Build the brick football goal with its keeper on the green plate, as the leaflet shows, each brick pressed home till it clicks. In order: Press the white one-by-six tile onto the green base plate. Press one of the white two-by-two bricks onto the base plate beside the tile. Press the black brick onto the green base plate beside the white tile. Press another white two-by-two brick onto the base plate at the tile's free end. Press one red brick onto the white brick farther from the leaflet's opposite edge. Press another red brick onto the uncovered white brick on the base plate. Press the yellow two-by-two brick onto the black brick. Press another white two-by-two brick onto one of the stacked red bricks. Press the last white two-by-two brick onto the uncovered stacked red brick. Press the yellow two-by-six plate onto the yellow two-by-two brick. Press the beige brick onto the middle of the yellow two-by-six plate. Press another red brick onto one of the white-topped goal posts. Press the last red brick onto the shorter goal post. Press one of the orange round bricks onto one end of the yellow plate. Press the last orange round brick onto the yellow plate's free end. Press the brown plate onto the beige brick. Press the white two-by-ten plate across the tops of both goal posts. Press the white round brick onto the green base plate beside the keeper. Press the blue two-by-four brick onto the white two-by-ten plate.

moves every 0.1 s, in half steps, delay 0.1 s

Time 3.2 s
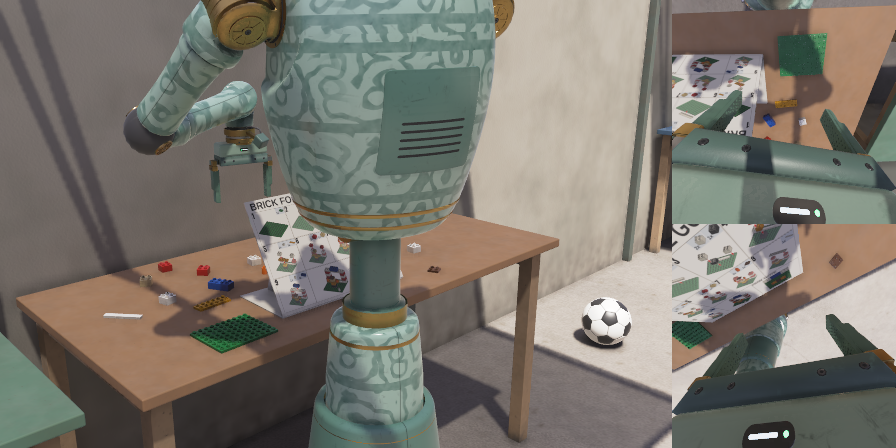C516 R536598696500600501588500547110e543566627 L450600640501600500411501453110e416551575

hold
R509498505502496496500 L496492498500502500500
R521496513505492489500 L492478498500506500500
R535494524512486481500 L480470499500514500500
R549488536516480472500 L466470496500522500500
R560480546521474463500 L452474494500532500500
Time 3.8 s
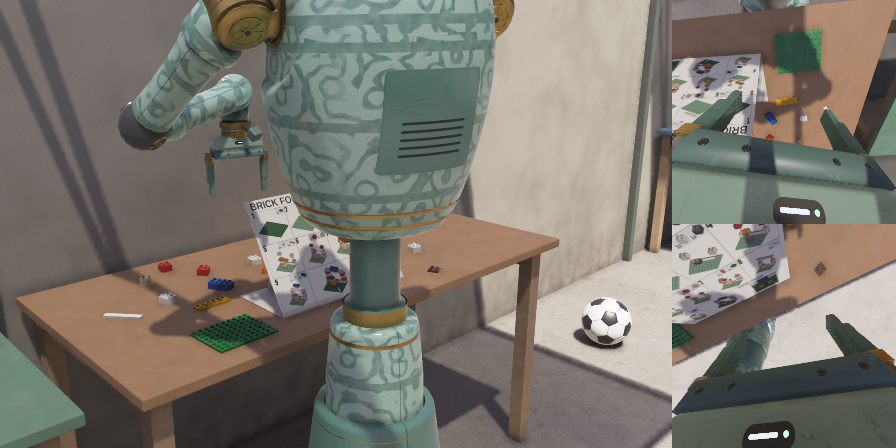C516 R543597702514599509582484555110e546566628 L445595640501600501407501463110e413548575

R567470554522470457500e538508513 L441478493500540500500
R567460558523468454500 L436482494500544500500
R563454561522468453500 L434486493500544500460
R556446562522468453500 L434488493500544500460
R548438560522466453500 L434490493499544502460e488494480
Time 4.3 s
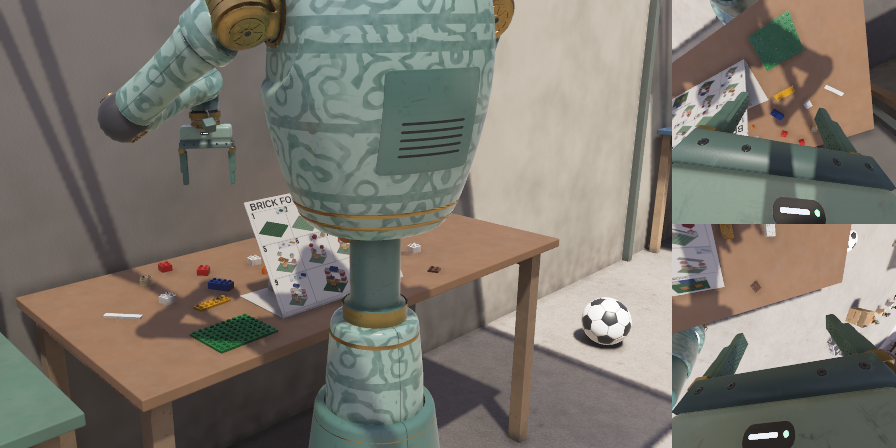C516 R559587716544583534551446567110e554568632 L430591638501600501400501499077e407544570

R537430559520466452500 L434492493499544502464
R531426558521468450500 L435494492500546500500
R521422556521470450500e544494520 L433496491500546500500
R511418553519470449500e545492523 L435498492500544500500
R502416550517468448500 L434496493499544502500
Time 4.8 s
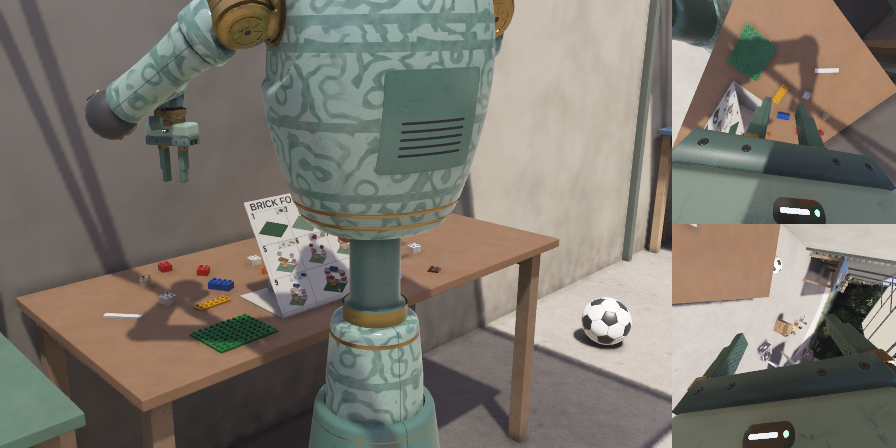C516 R568567732561548563498421562110e565567637 L411589636501600500409501541034e403542565

R492416547517470448500 L434496493499546502500
R481416542517470448500 L434498493500546500500
R472416537517470448500 L434498493502544501500
R462418530518470446500 L435498492502544501500
R455422527518470446500 L435500492500546500500
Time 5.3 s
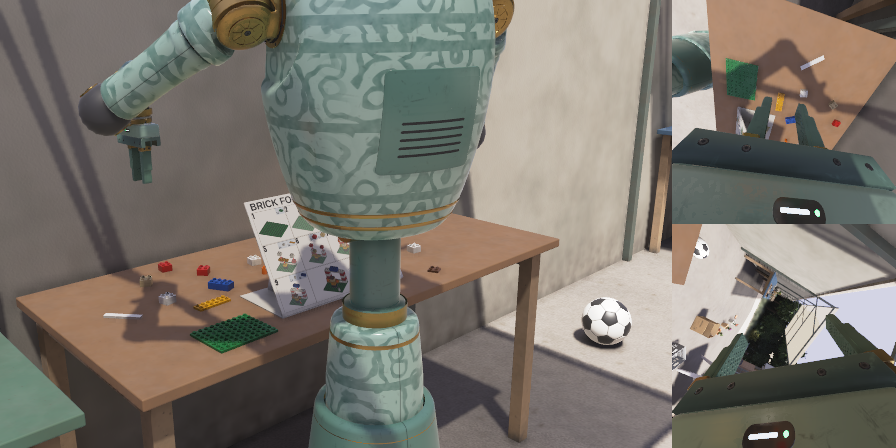C516 R563544744553506584443429541110e575564642 L392589635501600500434500575034e401540563

R446426522516472446500e537478523 L434500493499546502500
R438432516516472446500e537476525 L434498493501546503500
R430440509516472446500 L434498493502544501500
R425446502516472446500 L434500493500544500500
R420454498516472446500 L440500494500542500500
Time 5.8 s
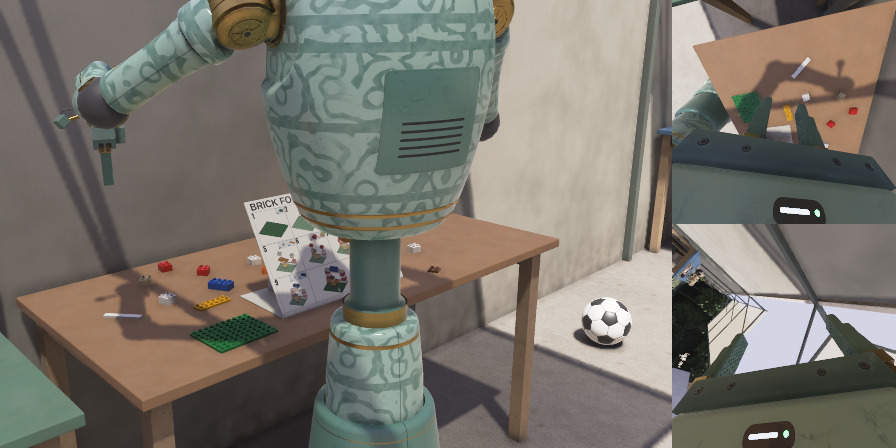C516 R546525749523471593407465513110e584558648 L374589633501600500471500596034e400537565

R416464493517472444500 L451500495501536503500
R413474485519474445500 L463498497501526503500
R412482480518474446500 L477496497502516501500
R412492475516474446500 L486498497500508500500
R412502471517474444500 L494498499499504502500
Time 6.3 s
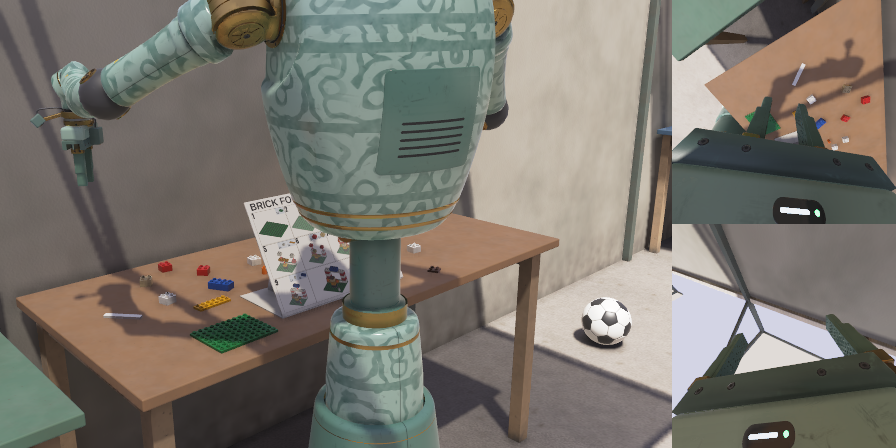C516 R519518744476455586404523485110e590551654 L363589632501600500497500600034e400533570

R416514466517472444500
R420524464517472444500
R424532459516474446500e518470518
R428542457518474446500
R434552453518472446500
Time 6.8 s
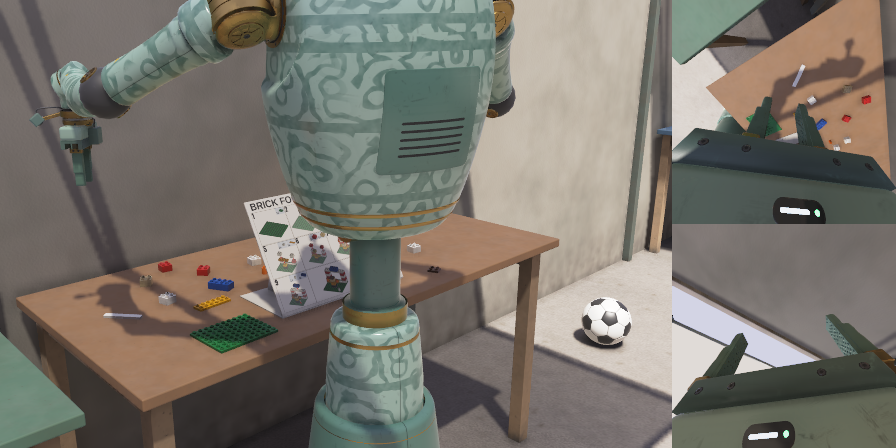C516 R499524736439464571431567474110e594546658 L363589632500600500498500600034e400533570

R442560451516472446500
R449564450516472446500
R458570450518472446500
R470576449517472448500
R479582449515472447500
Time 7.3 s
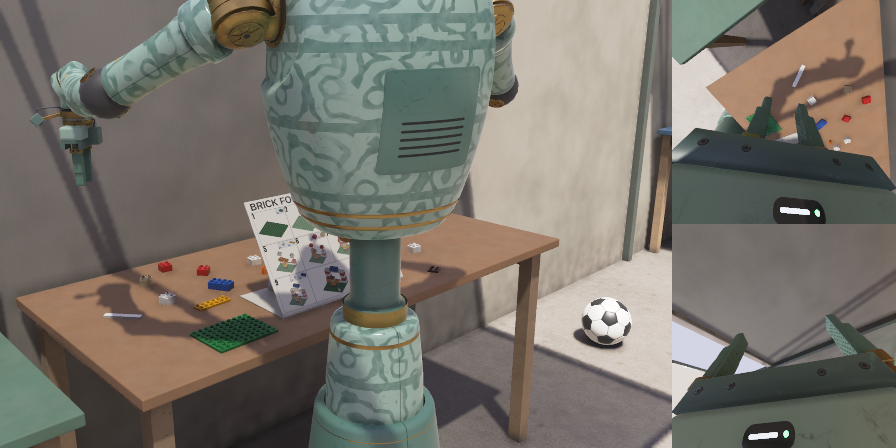C516 R485543723412494547481595477110e596540661 L363589632500600500498500600034e400533570

R490584450515472447500e504490506
R500586451515470447500
R508588453515470449500
R518588455515470449500
R531588457515470449500
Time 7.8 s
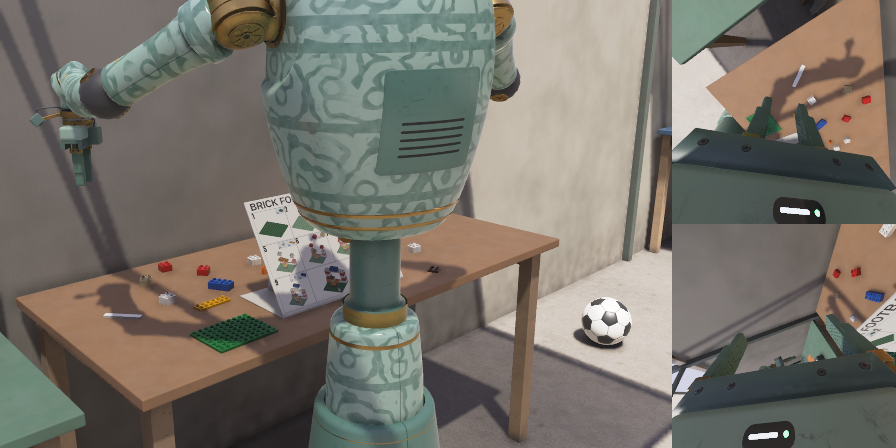C516 R484567710409534525534594493110e598537663 L363589632500600500498500600034e400533570

R540586460513470448500
R550582463512470450500
R557580466512470450500
R565576470510468449500
R574570473510468449500
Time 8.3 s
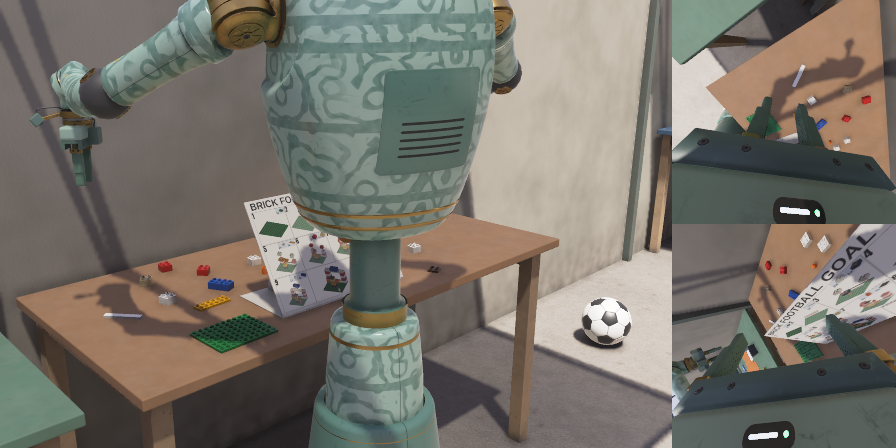C516 R498591700431572508572567519110e599533665 L363589632500600500498500600034e400533570

R581562478509470451500
R586556481507470450500
R593548484507468450500
R598542489506468449500
R590532494506472454500
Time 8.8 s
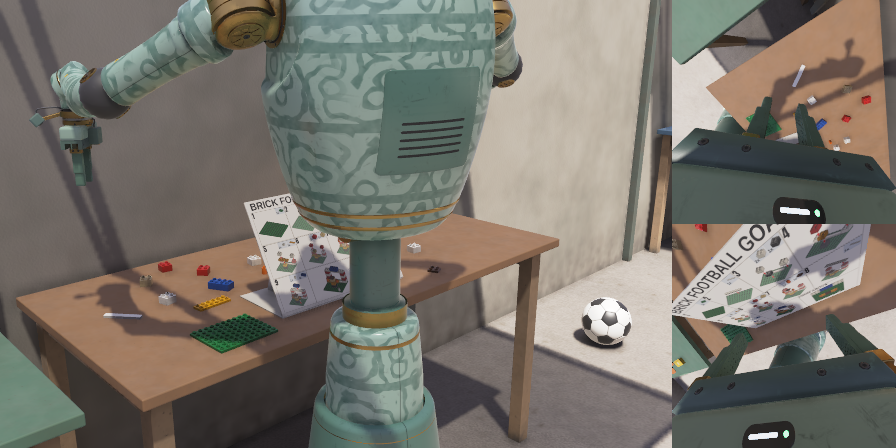C516 R522607695470596500584526547110e599529666 L363589632500600500498500600034e400533570

R576520496504476462500
R557512498501482471500
R538506499501488480500
R521502499501494489500
R507500499500498496500
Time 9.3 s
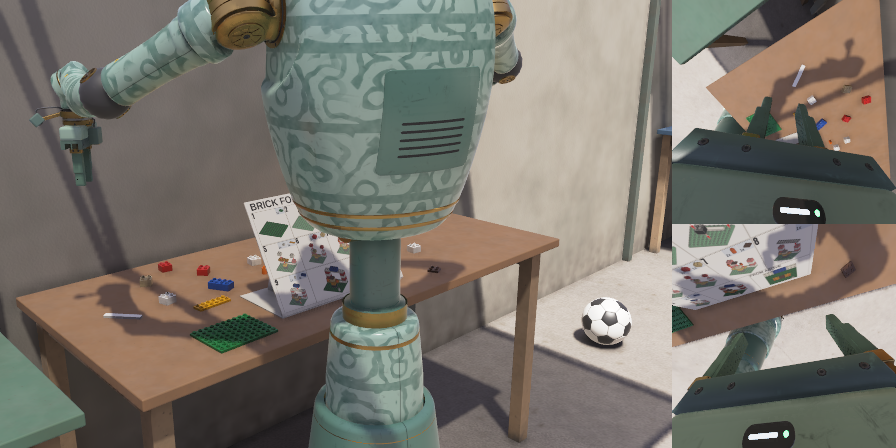C516 R538611694499600500578500563110e599527667 L363589632500600500498500600034e400533570

hold
hold
hold
B499502494
B496505479
B493509463
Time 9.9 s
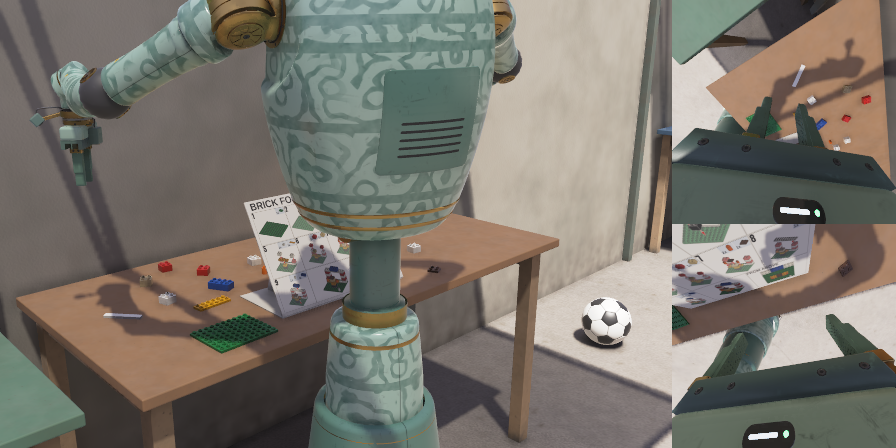C516 R540611693500600500579500562110e601527664 L363589634500600500499500600034e399533572

B491512455
B491511459
L499500497 B494507473
hold
hold
